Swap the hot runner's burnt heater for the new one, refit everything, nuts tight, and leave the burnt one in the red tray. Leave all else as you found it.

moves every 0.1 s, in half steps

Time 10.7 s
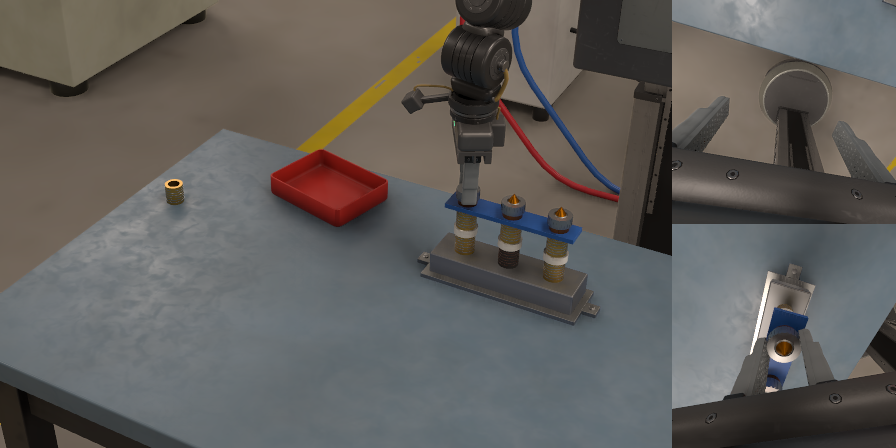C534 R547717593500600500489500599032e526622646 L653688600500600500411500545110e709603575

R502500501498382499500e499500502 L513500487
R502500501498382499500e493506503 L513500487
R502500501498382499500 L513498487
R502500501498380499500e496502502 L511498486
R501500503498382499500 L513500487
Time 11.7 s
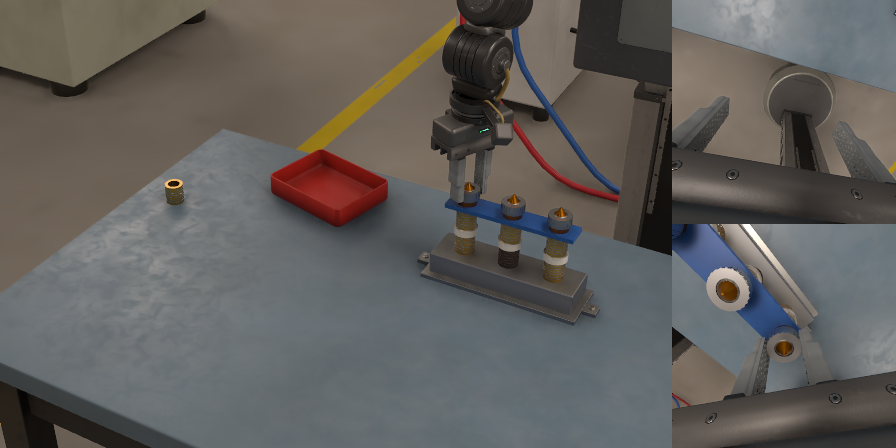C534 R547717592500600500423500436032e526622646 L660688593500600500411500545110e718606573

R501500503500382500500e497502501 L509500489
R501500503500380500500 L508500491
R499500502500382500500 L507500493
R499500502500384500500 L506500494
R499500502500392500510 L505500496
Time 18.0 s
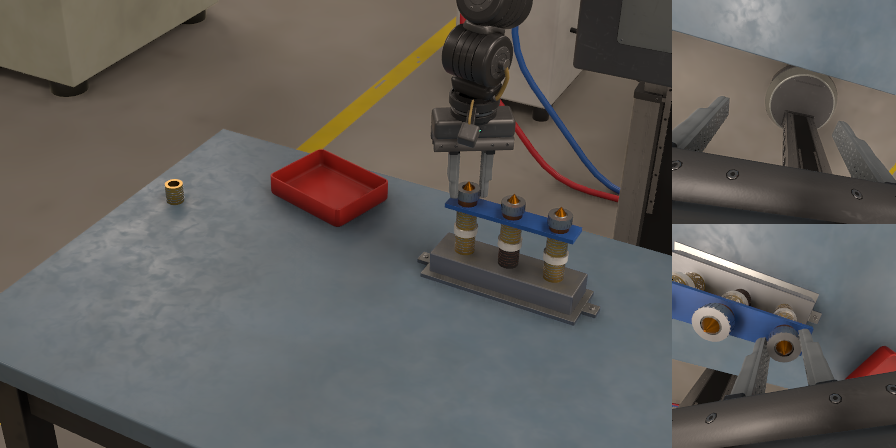C534 R547717592500600500401500484032e526621646 L662688590500600500411500545110e722607573

R501500503500384500500
R501500503500382500500e497504501
R501500503500382500500
R501500503500380500500e502496501
R501500503500382500500e496504500
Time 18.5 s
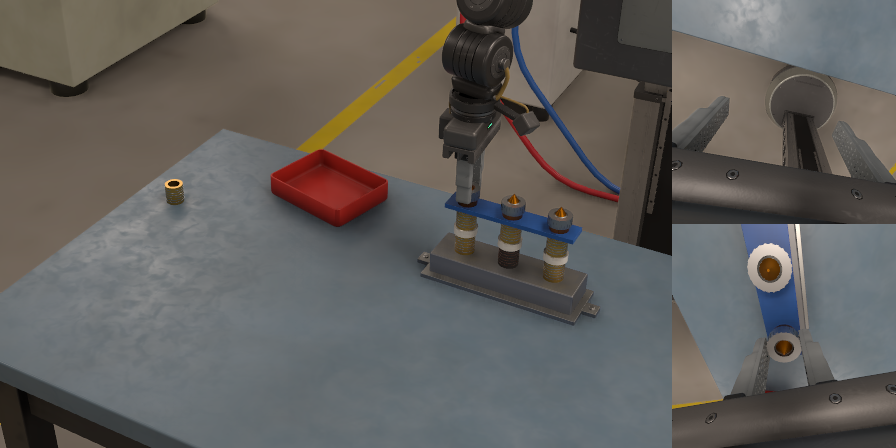C534 R547717593500600500458500409032e526621646 L662688590500600500411500545110e722607573

R499500502500384500500
R500500500500382500500
R500500500500388500511
R500500500500430500500
hold
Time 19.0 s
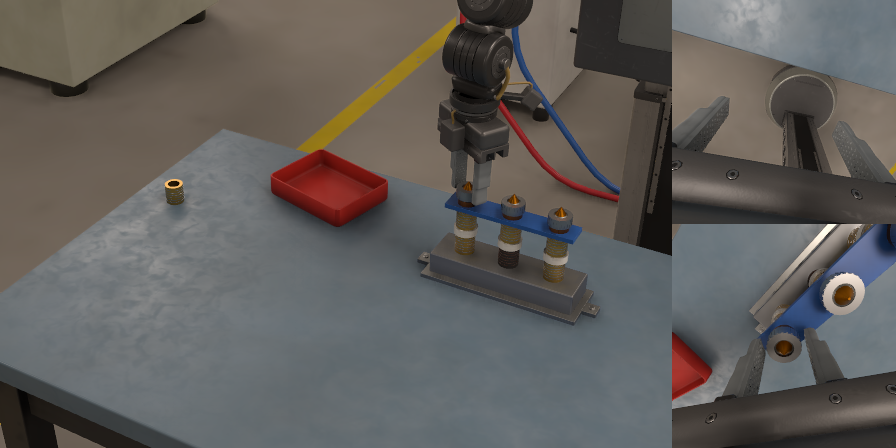C534 R547717593500600500548500412043e528619646 L662688590500600500411500545110e721607573

hold
hold
hold
R500498500500548500500
R500500500500594500500
R499500502500616500500
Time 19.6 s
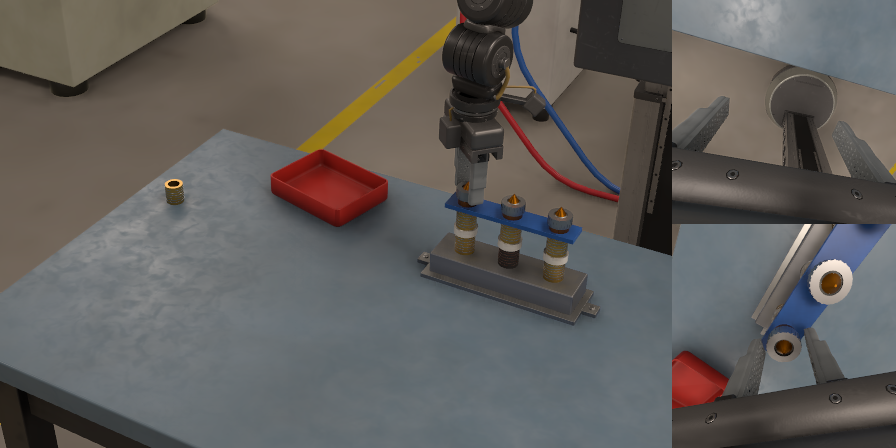C534 R547717593500600500519500402043e526621646 L662688590500600500411500545110e721607573

R499500502500618500500
R500500500500620500500
R500500500500618500500e491516499
R500500500500618500500
R500500500500618500500
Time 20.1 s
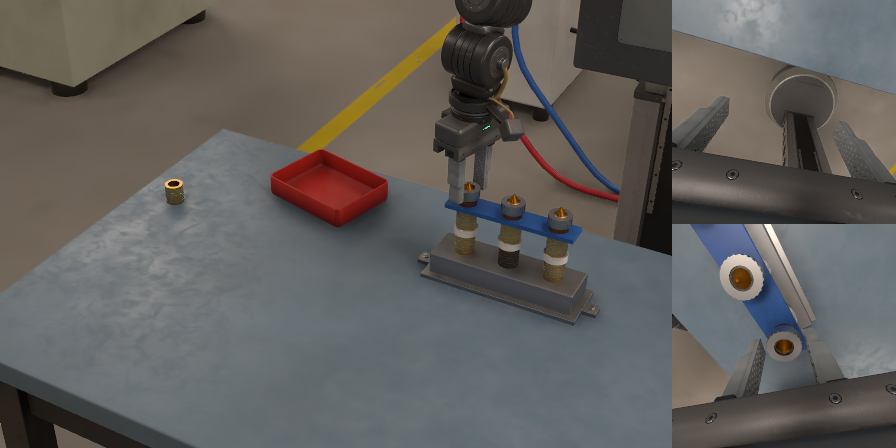C534 R547717593500600500430500429043e523626646 L662688590500600500411500545110e721607573

R500500500500618500500
R500500500500618500500e496510500
R500500500500618500500e504492500
R502500501500618500500
R502498501500618500500e503496499
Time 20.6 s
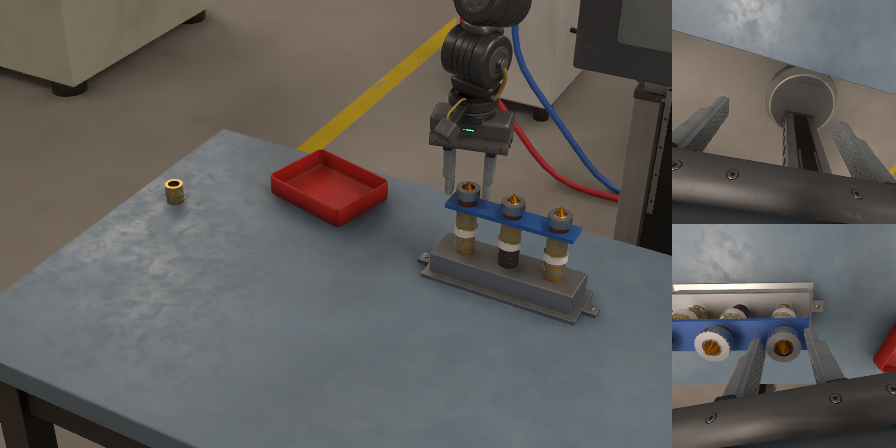C534 R547717593500600500404500529043e522628646 L662688590500600500411500545110e722607573

R500500500500618500500
R500500500500616500500e498506499
R500500500500618500500e503496499
R500500500500620500500
R502498501500618500500e500500500
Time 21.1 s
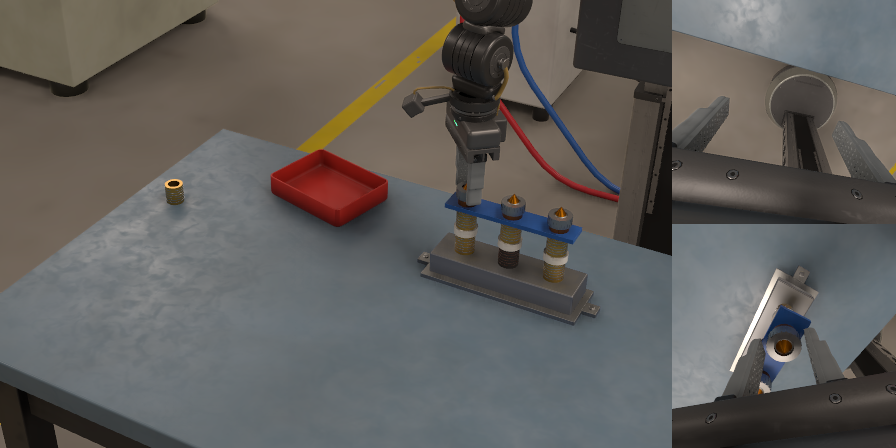C534 R547717593500600500480500598043e522629646 L662688590500600500411500545110e722607573

R499500502500618500500e502494501
R500500500500618500500
R500500500501618498500e500502500
R500500500501618498500e502496501
R500498500500618500500
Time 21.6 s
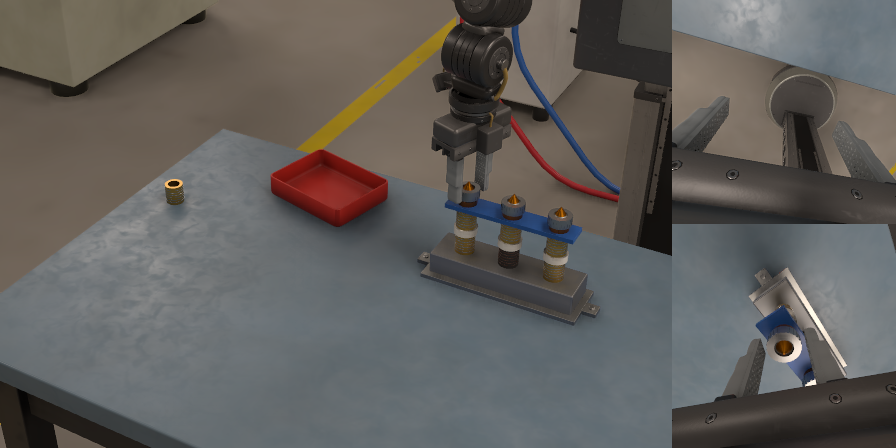C534 R547717593500600500583500555043e522628646 L662688590500600500411500545110e722607573

R502500501500618500500e499498502
R499502502500620500500e502496501
R500500500500610500482
R500498500500570500500
R500500500500526500500
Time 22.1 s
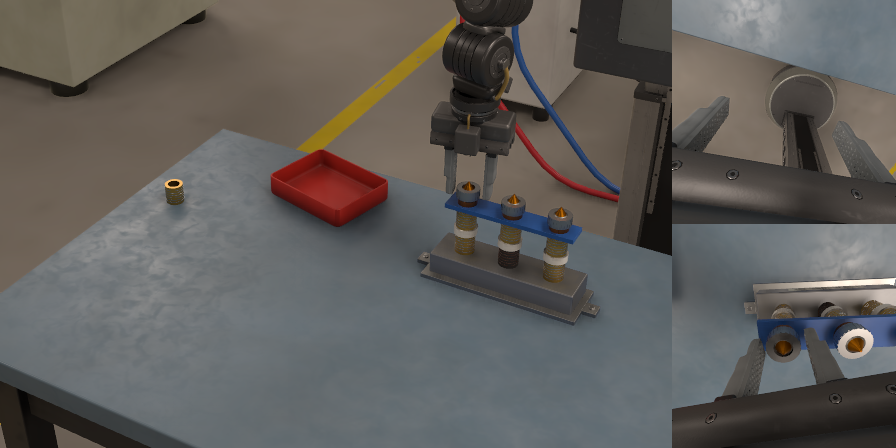C534 R547717593500600500594500466042e522629646 L662688590500600500411500545110e722607573

hold
hold
hold
hold
R500500500500500500490
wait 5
R500500500500452500500
R500500500500404500500e506486502
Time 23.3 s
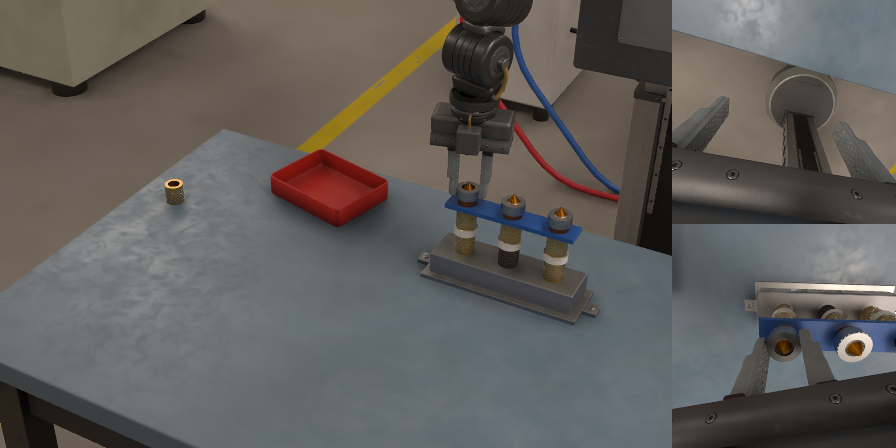C534 R547717593500600500597500475033e522629646 L662688590500600500411500545110e722607573

R500500500500382500500
R500500500500382500500e511478502
R500500500500382500500
R502500501500382500500
R502500501500382500500e513478501
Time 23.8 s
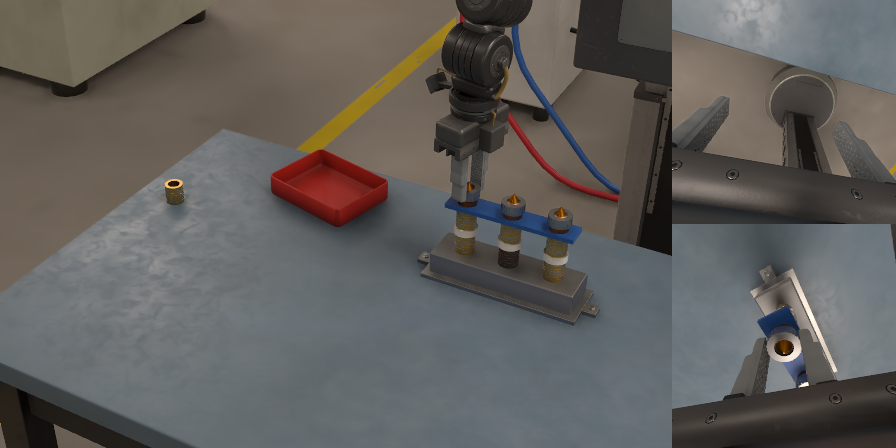C534 R547716593500600500568500573033e524624646 L662688590500600500411500545110e721607573

R502502501500382500500
R502502501500380500500e504494500
R502502501500382500500
R502502501500382500500e500500500
R502502501500382500500e498504499
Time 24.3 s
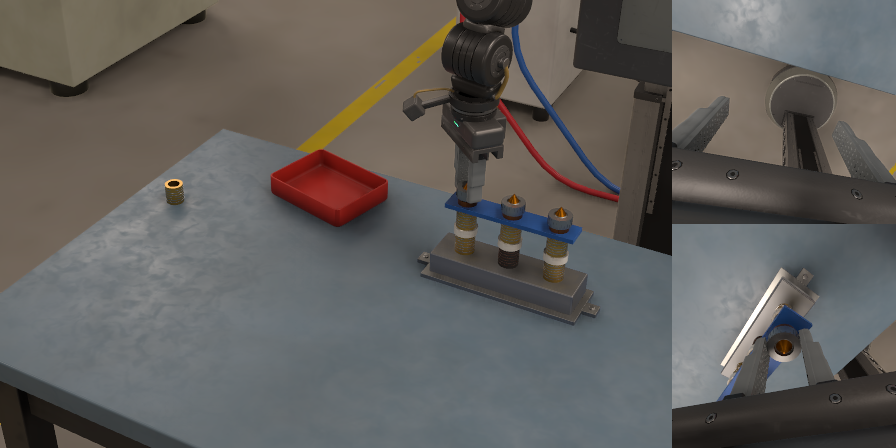C534 R547716593500600500468500595033e526621646 L662688590500600500411500545110e722607573

R502502501500382500500
R502502501500382500500e497504501
R502502501500382500500
R502502501500382500500e494506501
R502502501500380500500
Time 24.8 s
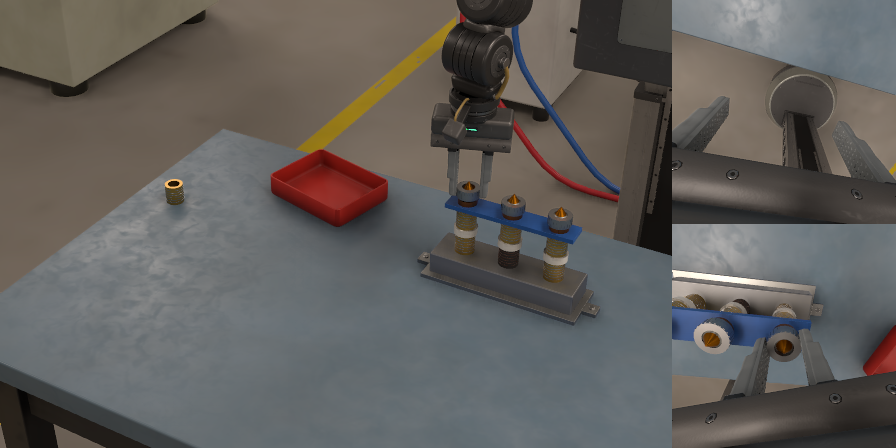C534 R547716592500600500400500506033e526622646 L662688590500600500411500545110e722607573

R501502503500380500500e500498500
R501502503500382500500e497504501
R501502503500382500500
R501502503500382500500e496506500
R501502503500380500500
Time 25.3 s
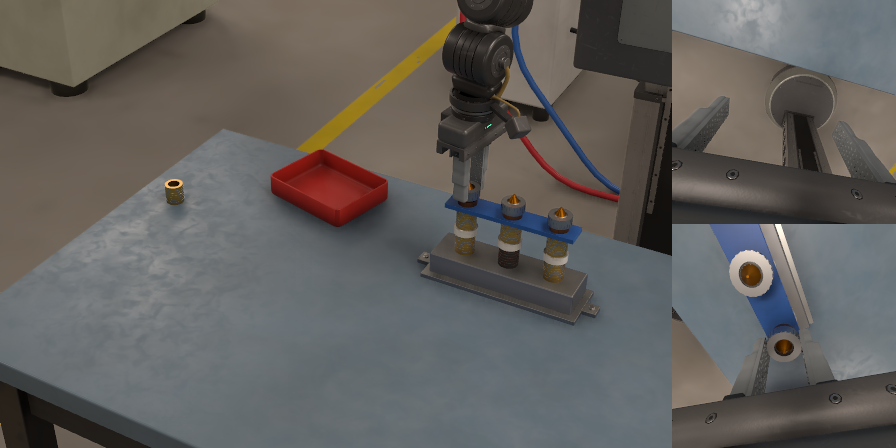C534 R547716593500600500439500421033e526621646 L662688590500600500411500545110e722607573

R499502502500382500500e499500502
R499502502500384500500e497504501
R500502500500382500500
R500502500500388500500
R500502500500430500500
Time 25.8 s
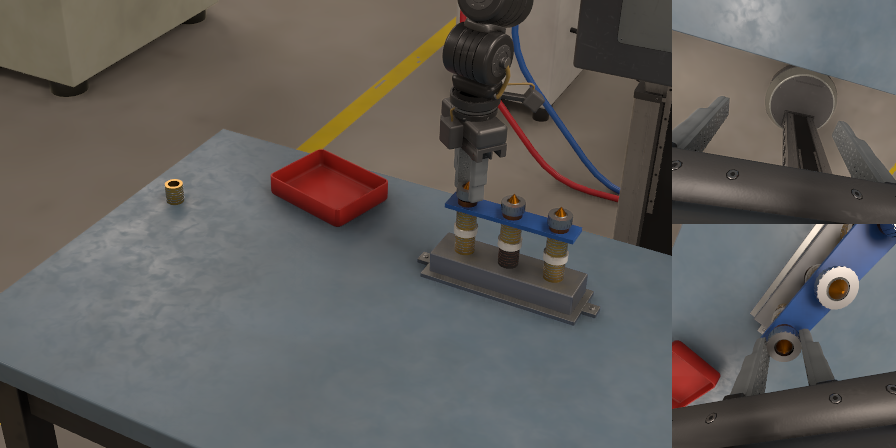C534 R547716593500600500539500408033e527620646 L662688590500600500411500545110e722607573

R500502500500474500500
hold
hold
R500498500
R500494500
hold
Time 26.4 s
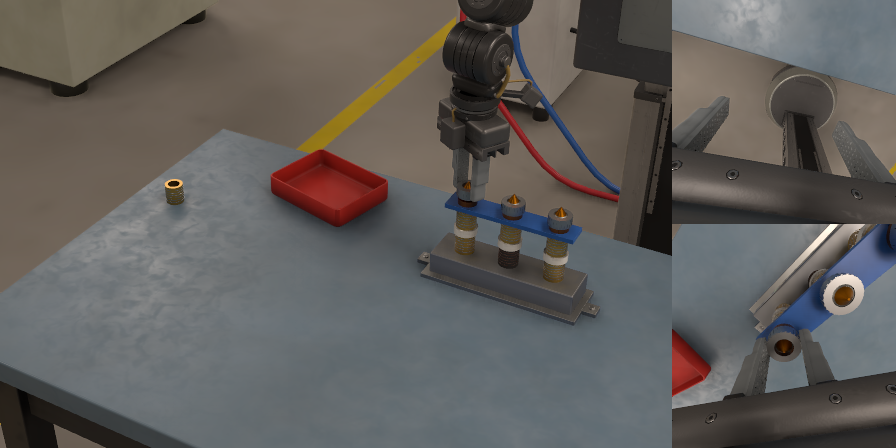C534 R547716593500600500550500413033e527620646 L662688590500600500411500545110e722607573

R500496500
hold
hold
R500486500
R500472500
R500458500500502500500
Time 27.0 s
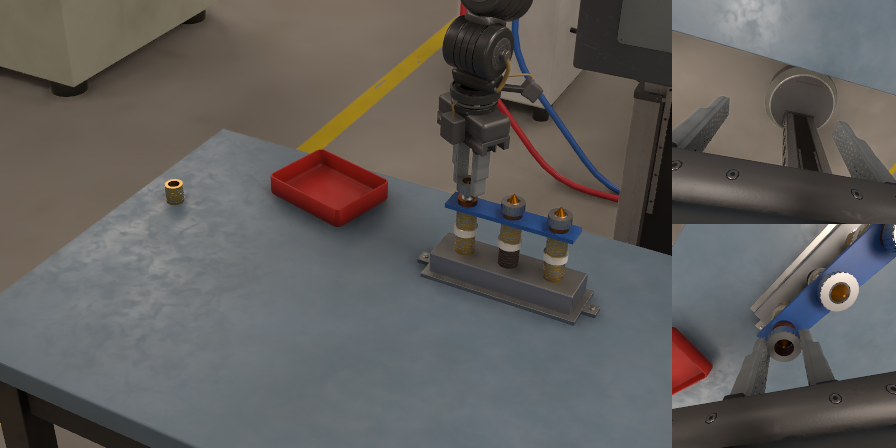C534 R547713593500600500549500413033e528618647 L662688590500600500411500545110e722607573

R499450502500506500500
R491458499500514500500
R481474493500526500500
R464498486500552500500
R450514482500578500500
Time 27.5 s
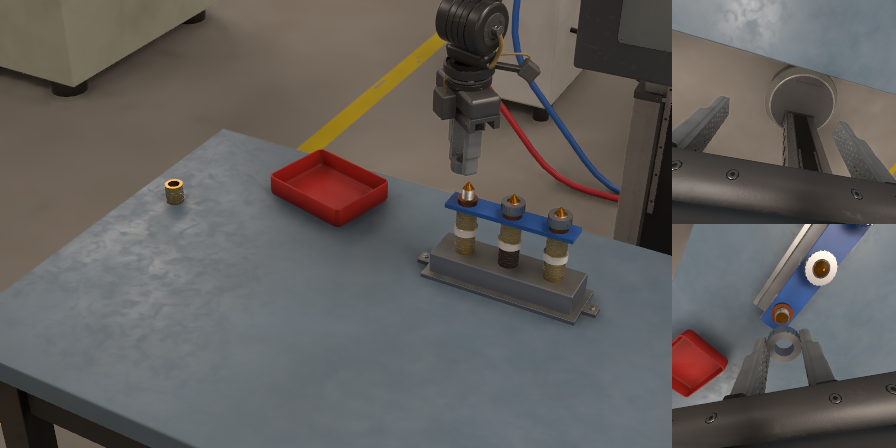C534 R543705591500600500529500404033e528615649 L662688590500600500411500545110e722607573

R440528478500596500500
R437536476500604500500
R438542479499608502500
R442546479499608502500
R448550481499608502500
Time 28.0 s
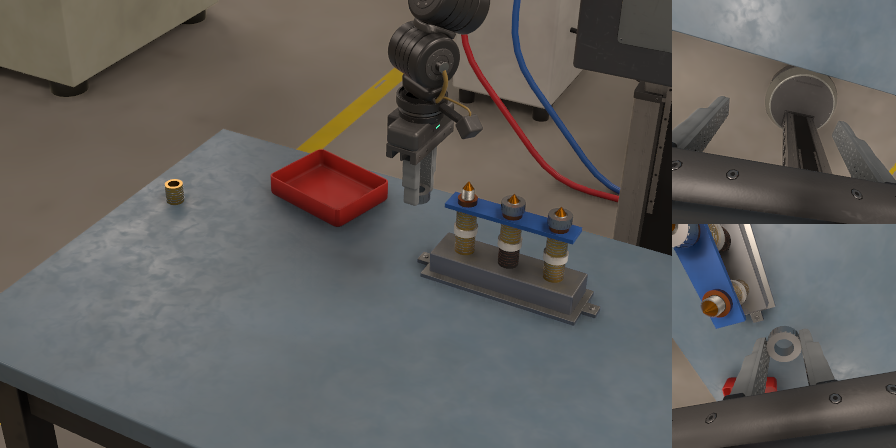C534 R527715585500600500440500420033e523628645 L662688590500600500411500545110e722607573

R451556483500608500500
R458564485500610500500e489560484
R465566487499608502500e490560486
R473570490499610502500e492562487
R480572494499608502500
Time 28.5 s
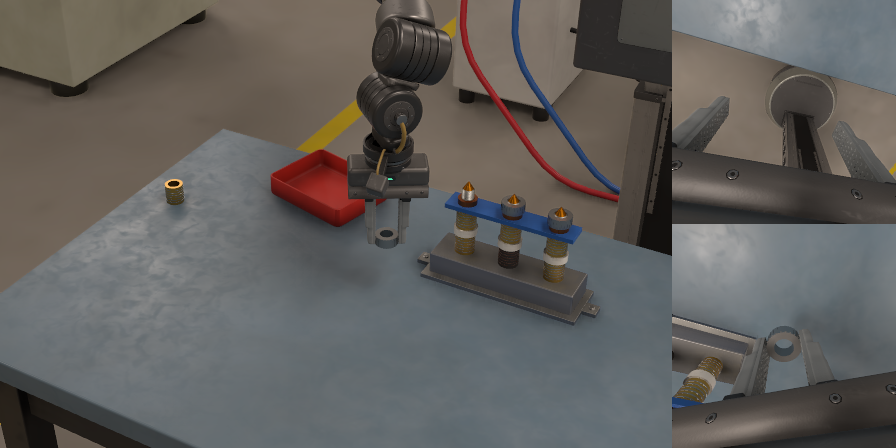C534 R517731582500600500400500507033e520644641 L662688590500600500411500545110e722607573

R486574496500604500500
R491572496500592500500
R495562497500562500500
R498546499499530502500
R500528500
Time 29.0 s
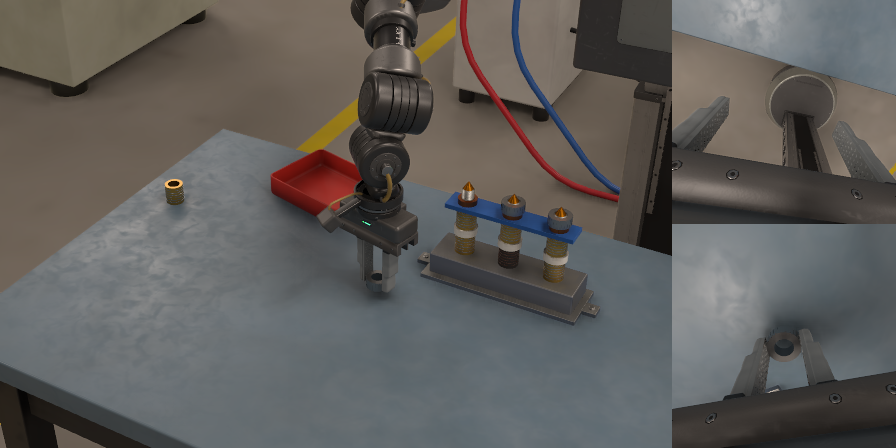C534 R515749581500600500427500568033e520659638 L662688590500600500411500545110e722607573

R502514501
hold
R500500500500500500516
hold
hold
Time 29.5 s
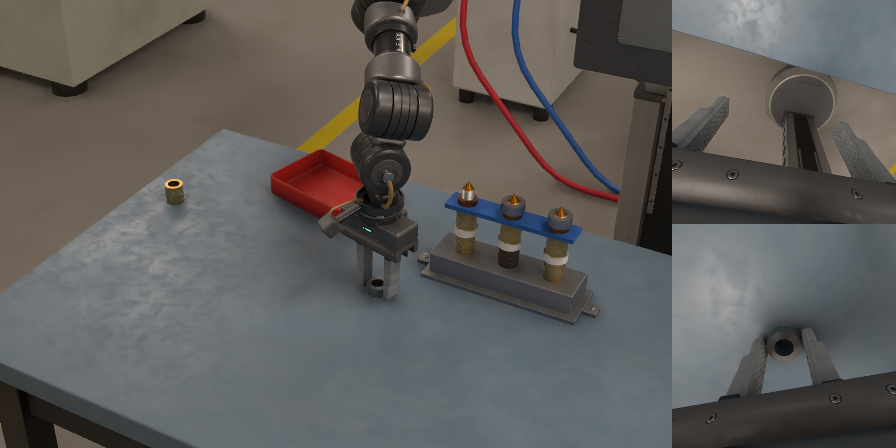C534 R515751581500600500427500569045e520661638 L662688590500600500411500545110e722607573

hold
hold
hold
R502488501
R502470501498504499500
R500446500498524499503e498458506
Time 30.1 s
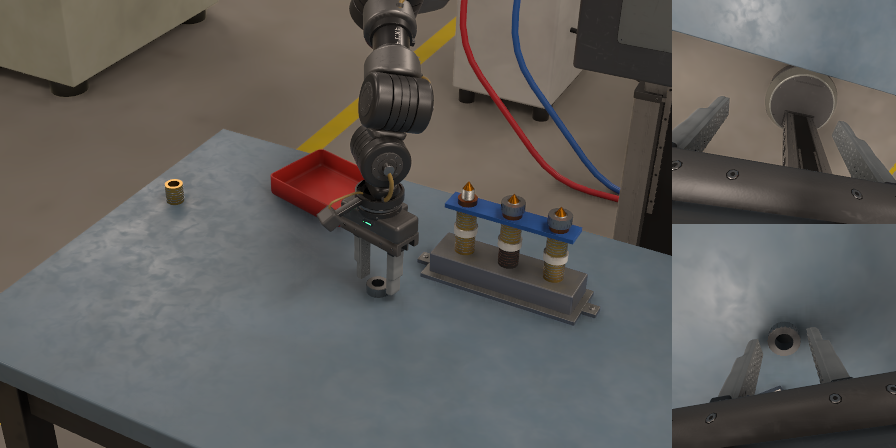C534 R515748581500600500428500569049e519659639 L662688590500600500411500545110e722607573

R502424501501548498500e505438503
R509406501501576498500e508426505
R518396502500600500500e510418511
R531394503500610500500e516412513
R544402505501608498500e522418510
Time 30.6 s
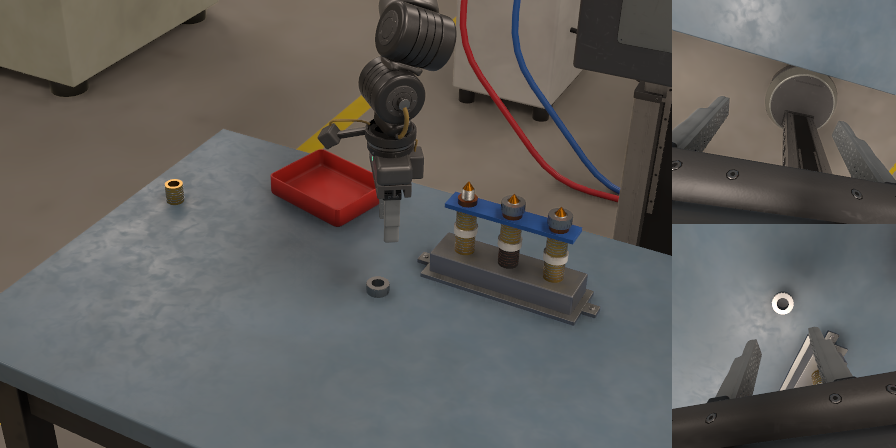C534 R520721581500600499501501600052e521639641 L662688590500600500411500545110e722607573

R561414506501608498500e526426507
R575426506501608498500e527436506
R587438506501610498500e523456501
R593452508501608498500e527464496
R598466506501606498500e533464493
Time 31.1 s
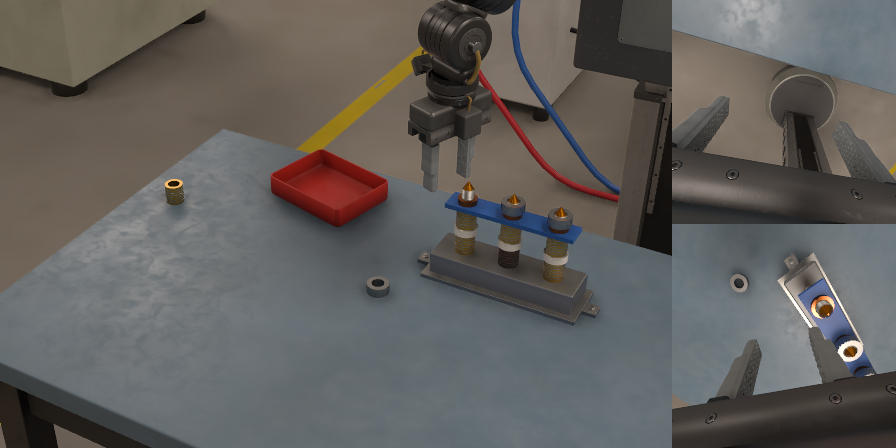C534 R541704583500600499584501554052e527624643 L662688590500600500411500545110e722607573

R598478506501602498500e538464489
R587494506501590498500e536472488
R573512505501578498500e527490484
R554534504501566498500
R538552503500556500500
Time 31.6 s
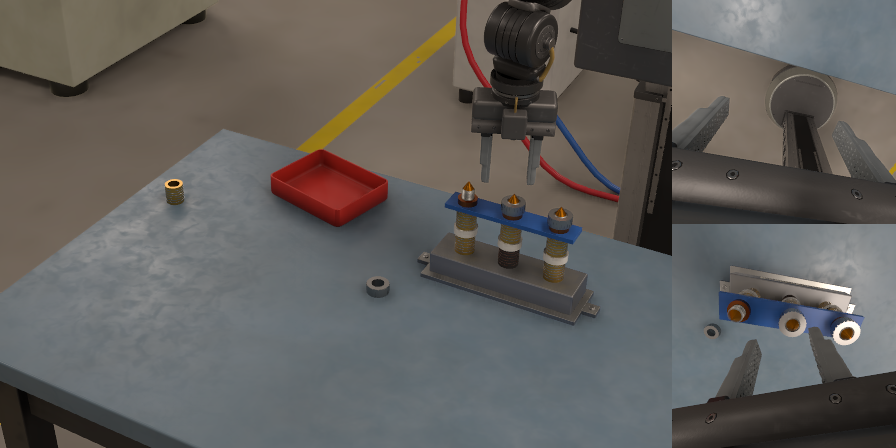C534 R561707584500600500599500484052e535620639 L662688590500600500411500545110e722607573

R519558503500536500500
R509552501498516499500
R503536499499506497500
R502520501500502500471
R500508500500500500500
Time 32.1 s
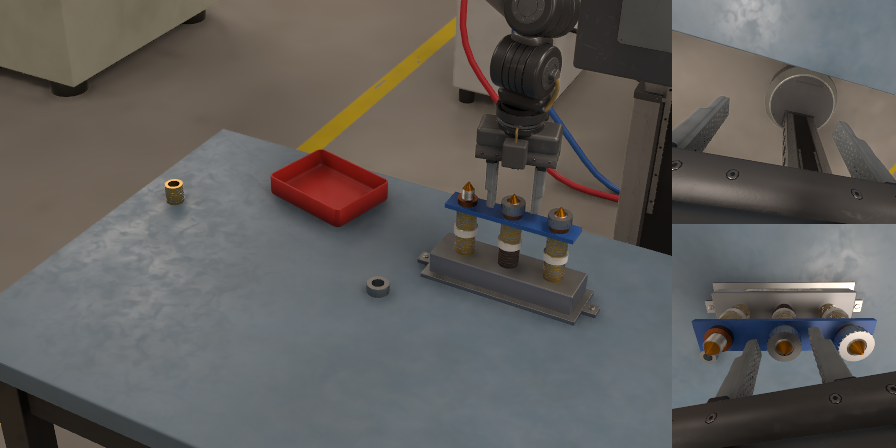C534 R563717584500600500596500472045e533628635 L662688590500600500411500545110e722607573

hold
hold
hold
hold
R500498500500452500500e506486502
R500498500500404500500
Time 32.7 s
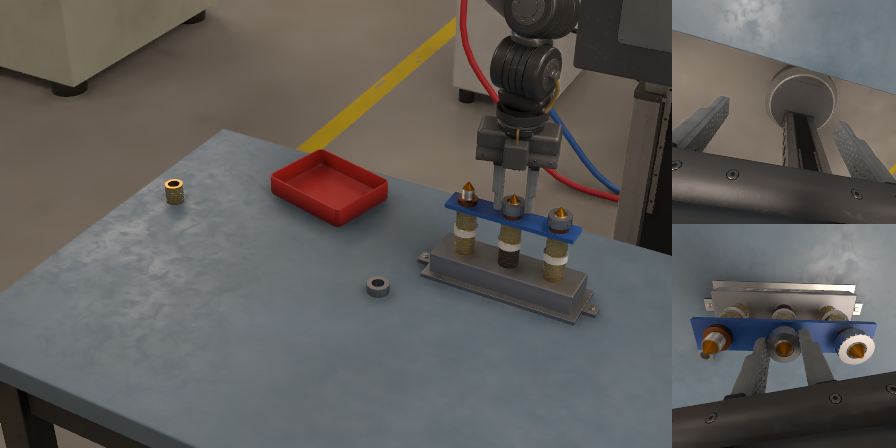C534 R562718584500600500599500484032e534628635 L662688590500600500411500545110e722607573

R500498500500384500500e514474504
R500498500500382500500
R500498500500382500500
R500498500499382502500e517474504
R500498500500382500500
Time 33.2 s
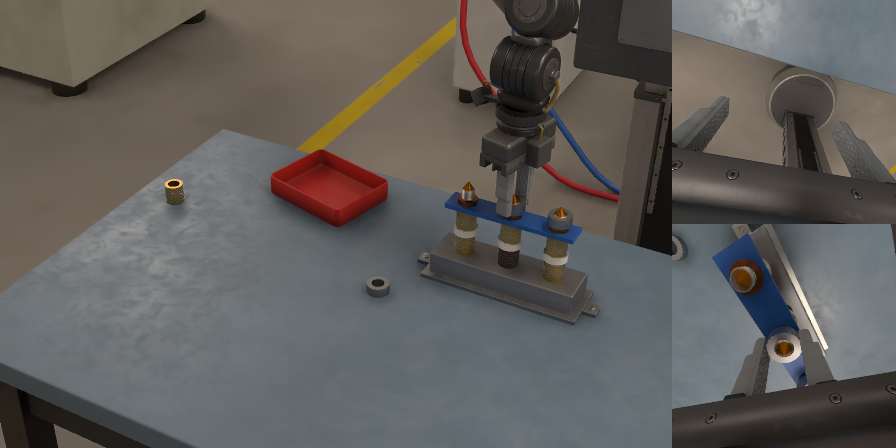C534 R562717584500600500561500579032e537622636 L662688590500600500411500545110e722607573

R502498501499382502500e508488503
R502498501499382502500
R502498501500382500500e499498502
R502498501500380500500
R502498501498382499500e494504501
